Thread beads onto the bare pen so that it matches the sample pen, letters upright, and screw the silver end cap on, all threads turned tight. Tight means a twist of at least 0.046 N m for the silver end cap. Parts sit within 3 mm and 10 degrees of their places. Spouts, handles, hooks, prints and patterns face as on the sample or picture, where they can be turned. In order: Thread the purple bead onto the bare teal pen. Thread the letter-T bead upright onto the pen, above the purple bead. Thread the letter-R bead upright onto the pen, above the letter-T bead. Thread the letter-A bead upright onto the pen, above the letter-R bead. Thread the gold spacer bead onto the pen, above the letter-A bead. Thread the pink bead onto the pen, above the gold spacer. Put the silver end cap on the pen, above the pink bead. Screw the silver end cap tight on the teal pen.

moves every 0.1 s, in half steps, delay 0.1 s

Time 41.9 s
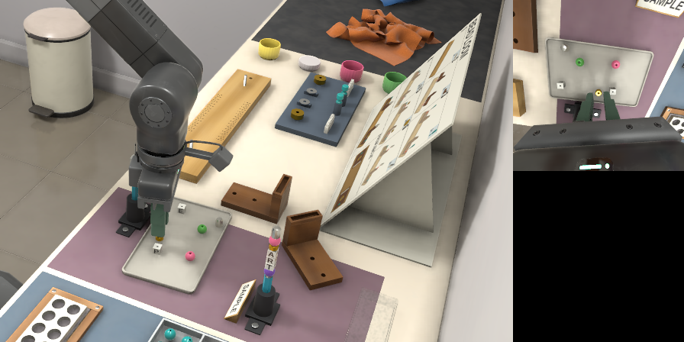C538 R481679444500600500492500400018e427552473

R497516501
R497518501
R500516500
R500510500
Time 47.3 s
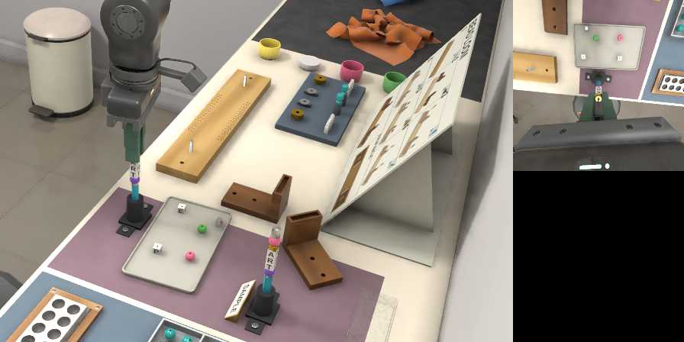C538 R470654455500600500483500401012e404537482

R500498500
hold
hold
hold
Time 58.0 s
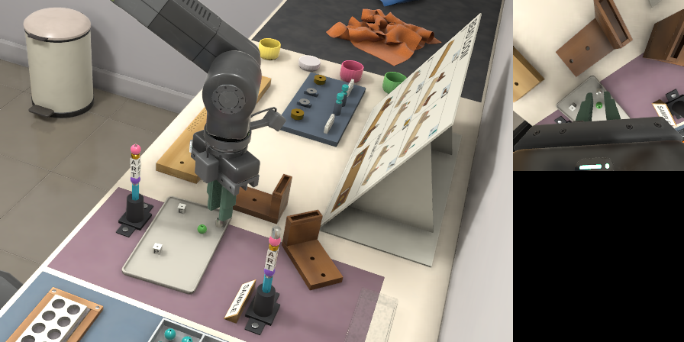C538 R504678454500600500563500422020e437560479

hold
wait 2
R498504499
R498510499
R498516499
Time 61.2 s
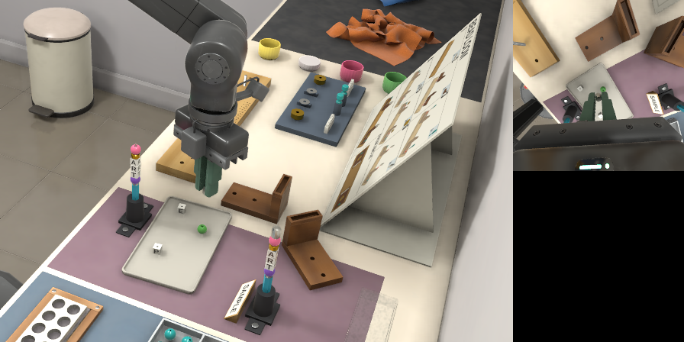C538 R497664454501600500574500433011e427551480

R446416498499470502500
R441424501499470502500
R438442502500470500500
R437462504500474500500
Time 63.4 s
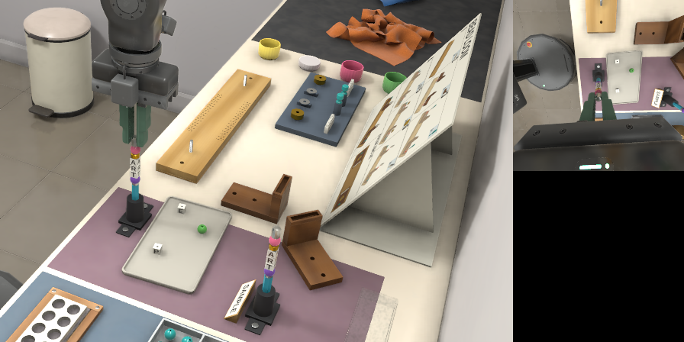C538 R470647455500600500596500471011e400535483

hold
R498498499500526500500
R498500499500556500500
R497500501498578499500
R497500501498592499500
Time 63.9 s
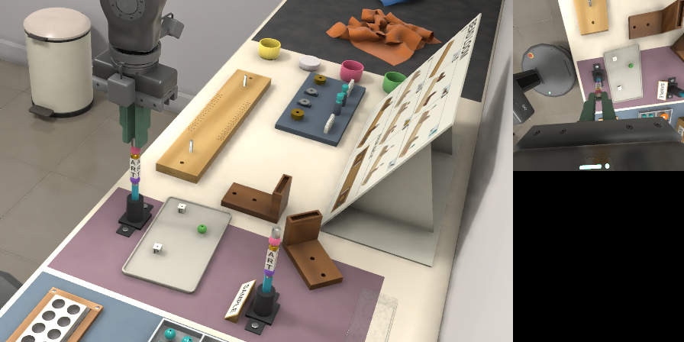C538 R470647455500600500587500451011e400535483

R498500499500598500500
R498500499500600500500
R498500499500602500500
R498498499500602500500
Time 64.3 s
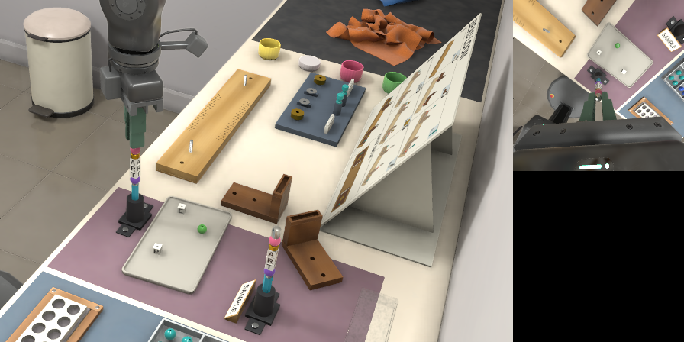C538 R470647455500600500541500409011e400535483

R498500499500600500500
R498500499498600499500
R497500501498600499500
R498500499500600500500
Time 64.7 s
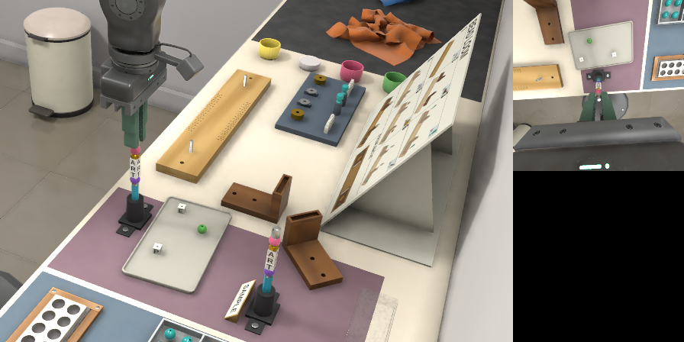C538 R470647455500600500456500410011e400535483

R498498499500602500500
R498498499500602500500
R498500499498600499500
R498500499498600499500
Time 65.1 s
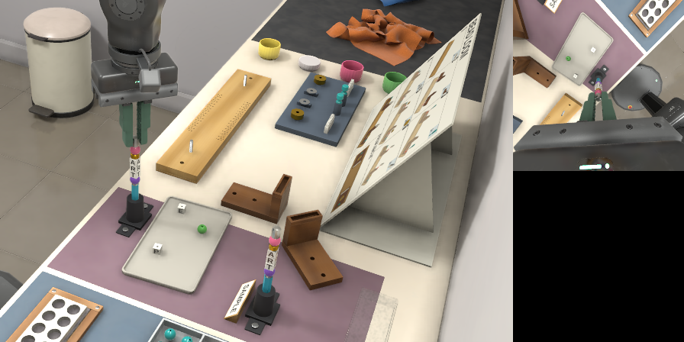C538 R470647455500600500406500467011e400535483

R500500500500600500500
R500500500500602500500
R498500499500602500500
R497500501498600499500
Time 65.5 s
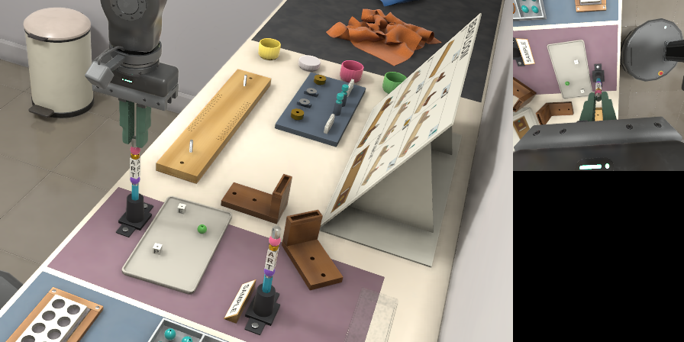C538 R470647455500600500409500542011e400535483

R497500501498600499500
R498500499498598499500
R498500499501584498500
R498498499500566500500
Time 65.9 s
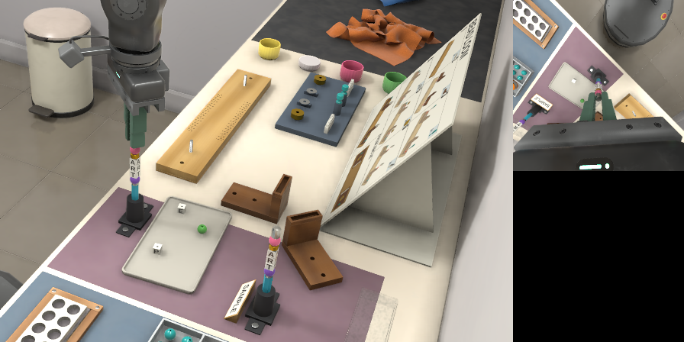C538 R470647455500600500464500593011e400535483

R498498499498538499500
hold
hold
hold
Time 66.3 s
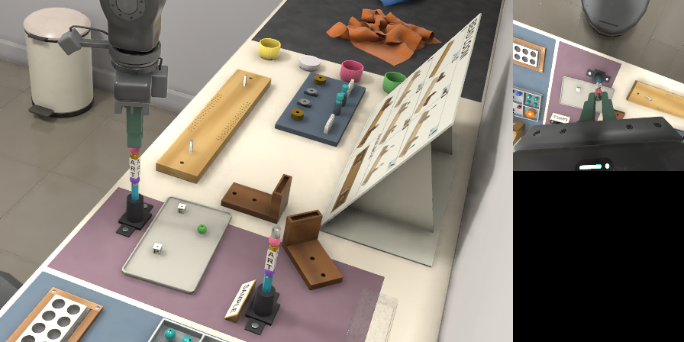C538 R470647455500600500495500600011e400535483

R498500499500500500510
R498500499500500500509
hold
hold
hold
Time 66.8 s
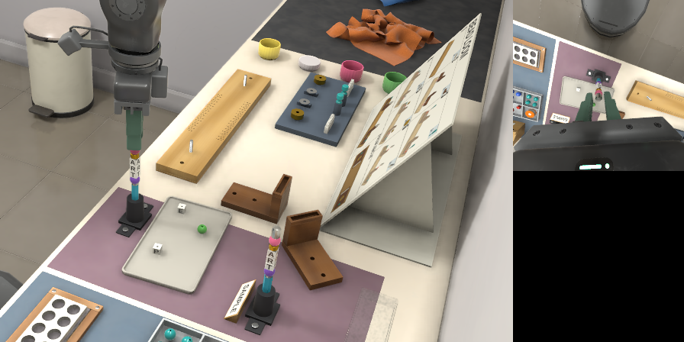C538 R470647455500600500494500600020e400535483

hold
R500498500500484500500
R500498500500458500500
R497498501500430500500
R497498501500408500500
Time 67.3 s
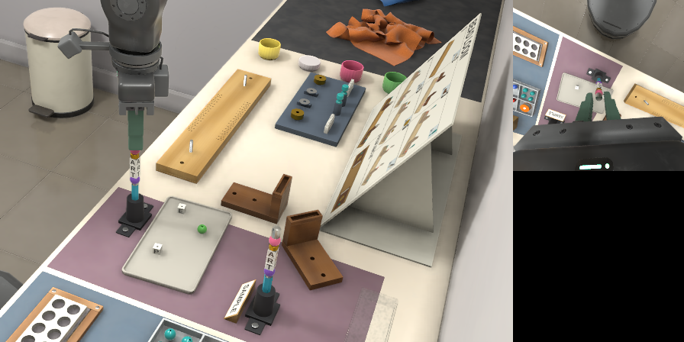C538 R471647455500600500479500598020e400535483

R498498499500398500500
R498500499500394500500
R497500501500392500500
R497498501500392500500
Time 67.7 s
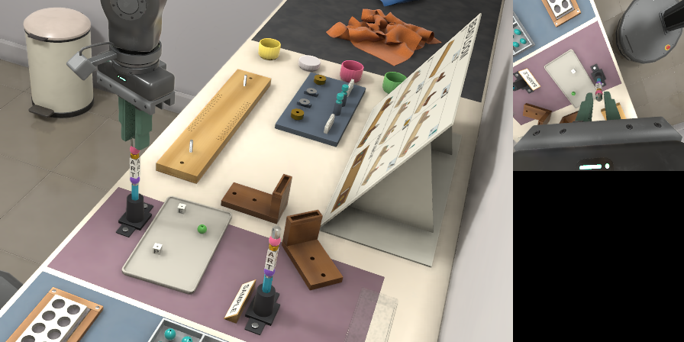C538 R470647455500600500424500565020e400535483

R498498499500394500500
R498498499500394500500
R498498499500392500500
R497498501500392500500
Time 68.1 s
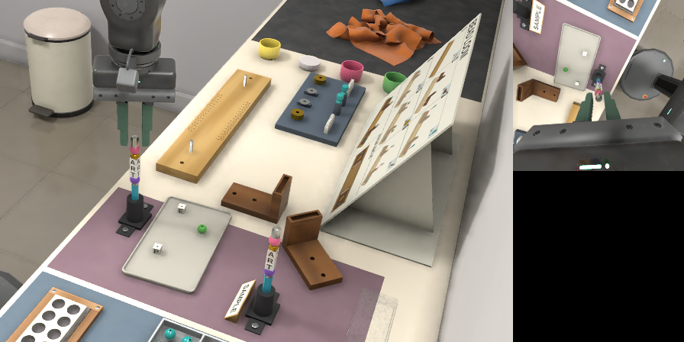C538 R470647455500600500402500479020e400535483

R497500501500394500500
R497500501500394500500
R498500499500392500500
R498498499500392500500
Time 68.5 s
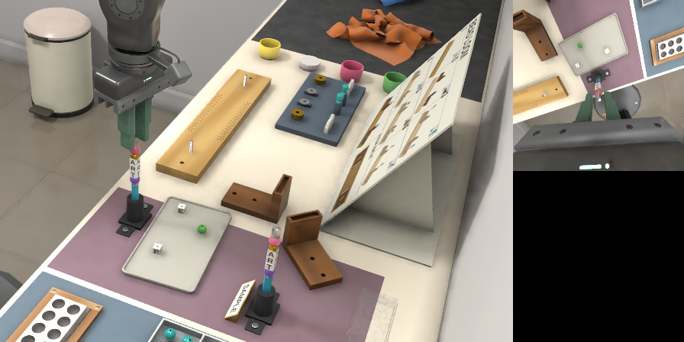C538 R470647455500600500449500414020e400535483

R500498500500394500500
R499498502500394500500
R497500501499392502500
R498498499500392500500
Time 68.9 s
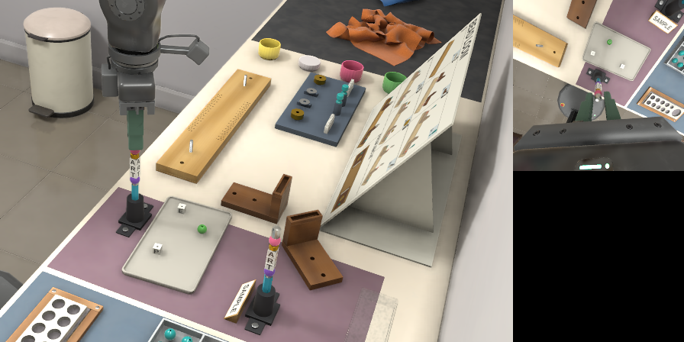C538 R470647455500600500529500404020e400535483

R498498499500394500500
R498498499500394500500
R497500501500392500500
R497500501500392500500
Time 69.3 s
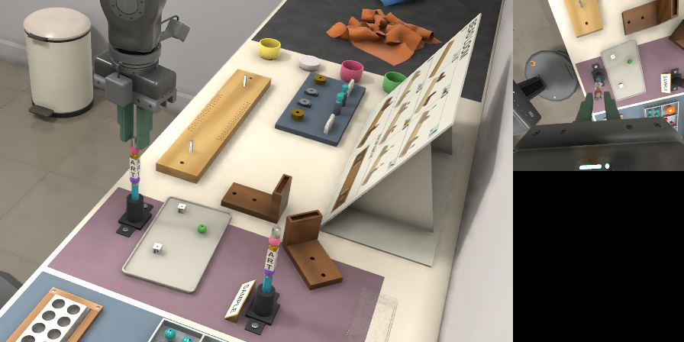C538 R470647455500600500590500456020e400535483

R497498501500392500500
R498498499501394498500
R498498499501394498500
R498498499500392500500
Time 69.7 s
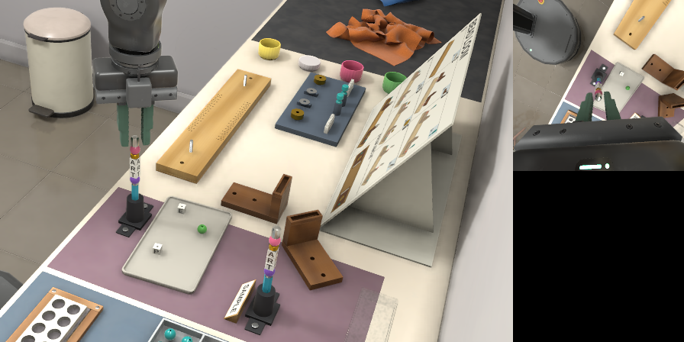C538 R470647455500600500593500536020e400535483

R499500502500402500500
R499500502500420500500
R497498501500446500500
R498498499500476500500
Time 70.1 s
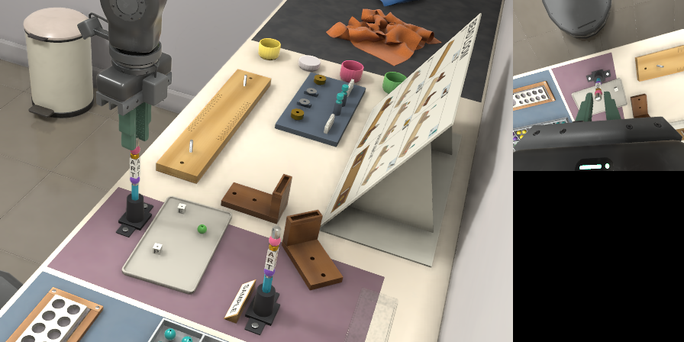C538 R470647455500600500545500589020e400535483

hold
hold
R497498501501500498493
hold
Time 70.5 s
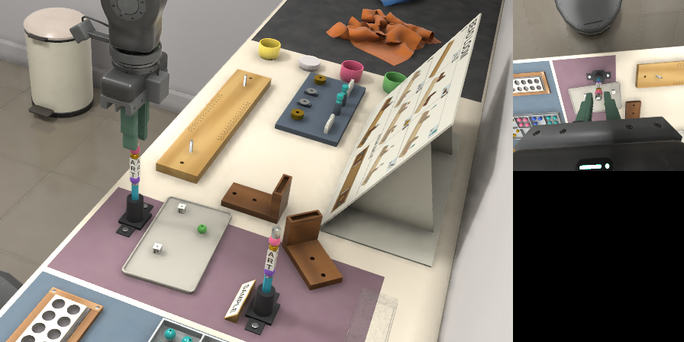C538 R470647455500600500535500594020e400535483

hold
hold
R498500499500500500495
hold
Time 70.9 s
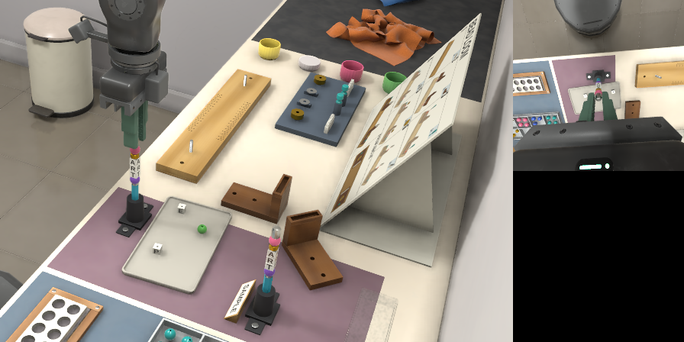C538 R470647455500600500535500594013e400535483

hold
hold
R498500499498516499496
R498500499498542499500
R498500499500570500500
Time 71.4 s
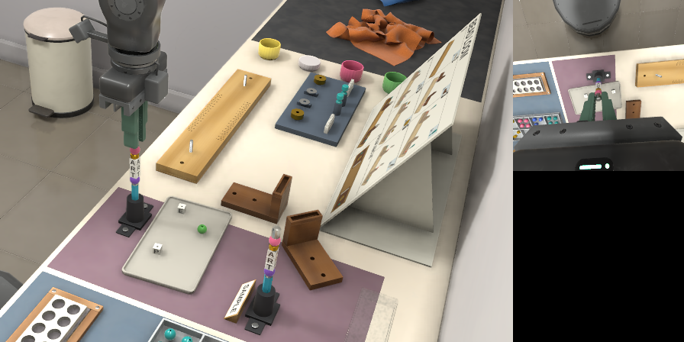C538 R470647455500600500540500592011e400535483

R498500499500592500500
R498500499499602502500
R497500501499606502500
R497500501498608499500
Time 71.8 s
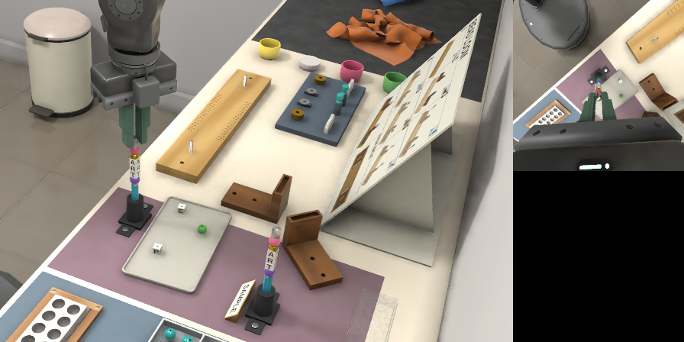C538 R470647455500600500587500549011e400535482

R498500499498608499500
R498500499500606500500
R498500499500606500500
R498500499500608500500
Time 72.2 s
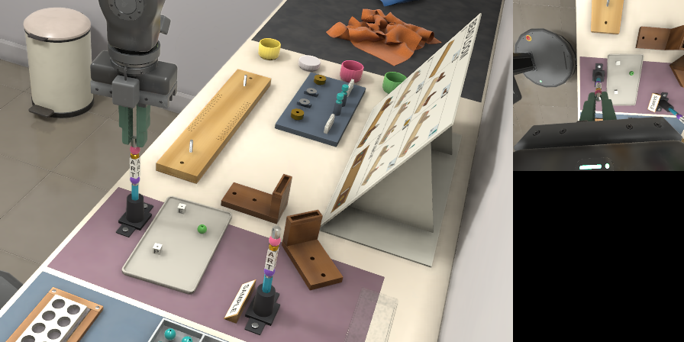C538 R470647455500600500598500479011e400535483

R498500499500608500500
R500500500500606500500
R500500500500606500500
R498500499500608500500
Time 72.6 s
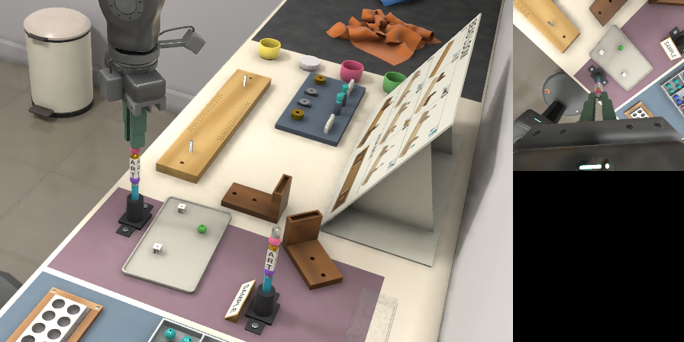C538 R470647455500600500542500409011e400535483

R498500499500608500500
R498500499500606500500
R498500499498606499500
R498500499498608499500
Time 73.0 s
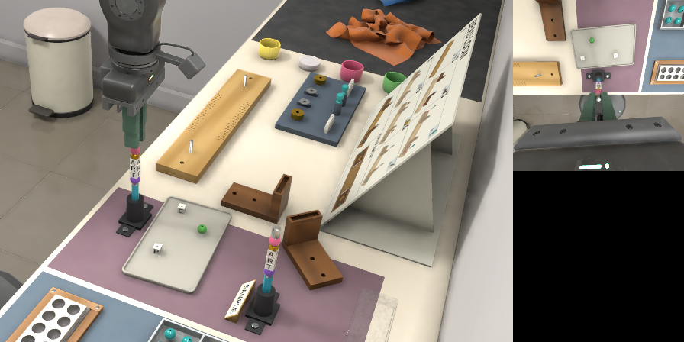C538 R470647455500600500462500407011e400535482

R498500499500608500500
R498500499500606500500
R498500499500606500500
R497500501498608499500
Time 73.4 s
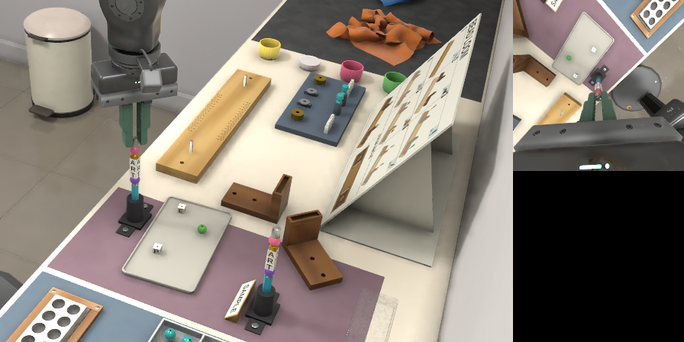C538 R470647455500600500410500456011e400535482

R498500499498608499500
R498500499500606500500
R498500499500606500500
R498500499500608500500
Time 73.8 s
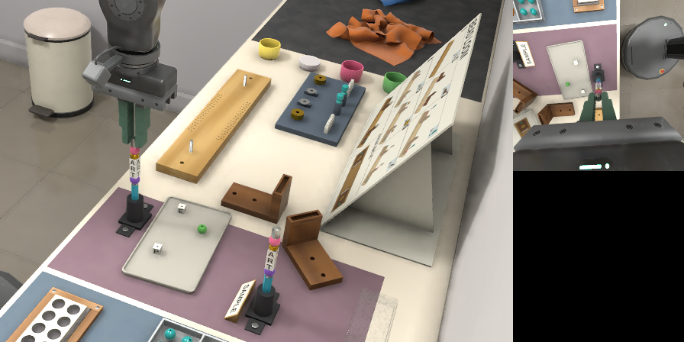C538 R470647455500600500411500545011e400535483

R498500499500608500500
R500500500500598500500
R499500502498580499500
R497500501498554499500
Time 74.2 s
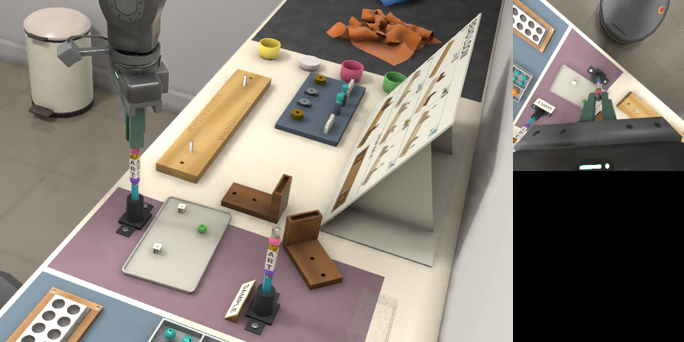C538 R470647455500600501470499595011e400535482

R498500499500524500500
R498500499500506500500
hold
hold
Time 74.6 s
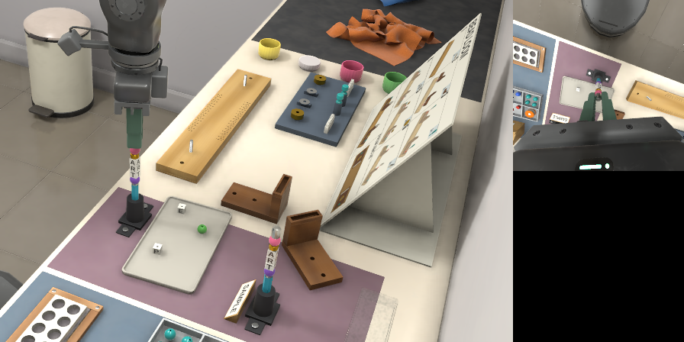C538 R470647455500600500494500600011e400535483

R498500499500500500510
R498500499500500500509
hold
hold
hold
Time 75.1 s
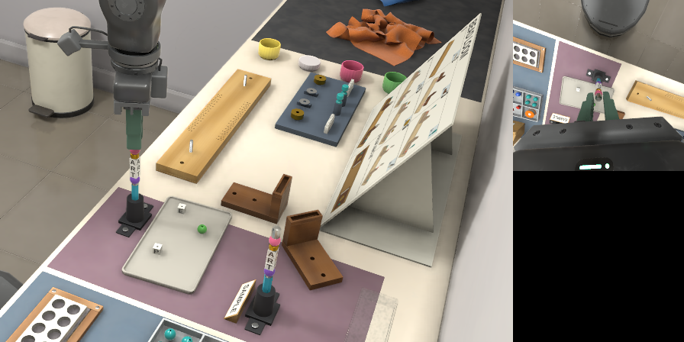C538 R470647455500600500494500600021e400535483

hold
R500498500498484499500
R500498500500458500500
R497498501500430500500
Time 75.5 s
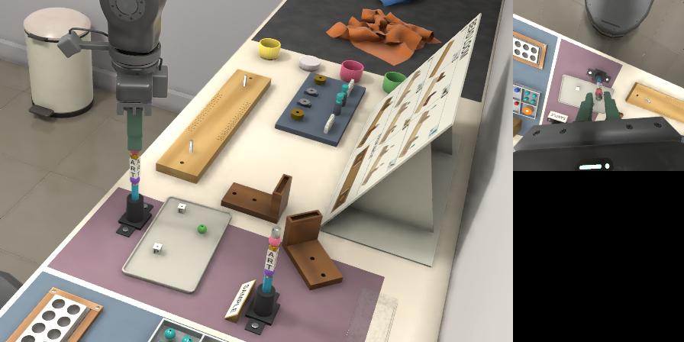C538 R470647455500600500485500599020e400535483

R497498501500408500500
R497498501500398500500
R498500499500394500500
R498500499500392500500
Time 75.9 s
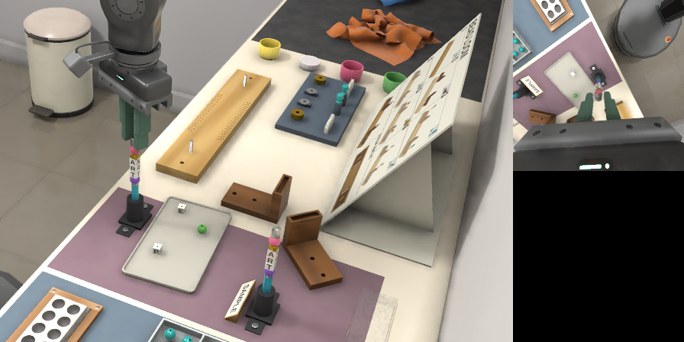C538 R470647455500600500424500565020e400535483

R498498499500392500500
R497498501500394500500
R497498501500394500500
R498500499500392500500
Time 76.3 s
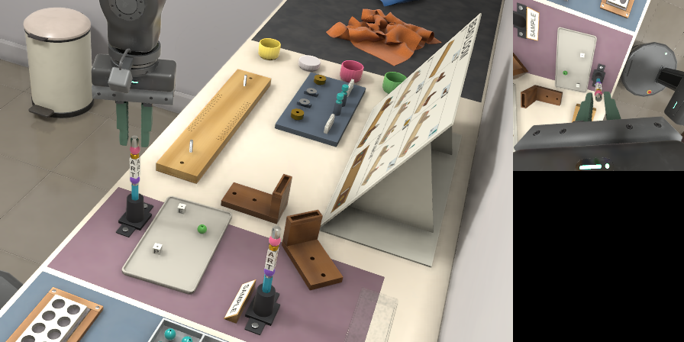C538 R470647455500600500401500489020e400535483

R498500499500392500500
R497498501500394500500
R499498502500394500500
R500498500500392500500
